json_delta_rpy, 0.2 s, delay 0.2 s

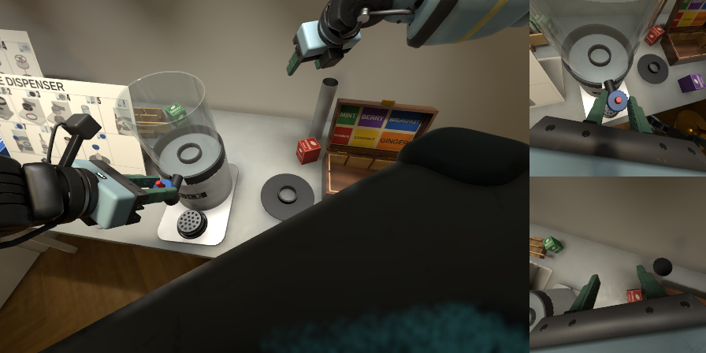R 535 -351 280, 58 -6 -81, -11 -99 -1, 65. L 416 41 216, 29 -56 -78, -88 -47 0, 35. Base. Camera 155 -34 543, 49 -27 -83, -48 -88 0

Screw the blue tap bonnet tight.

{"left": {"position": {"x": 0.9, "y": -0.3, "z": 0.5}, "rotation": {"roll": -0.2, "pitch": -0.4, "yaw": -8.6}, "grip": 0.27}}
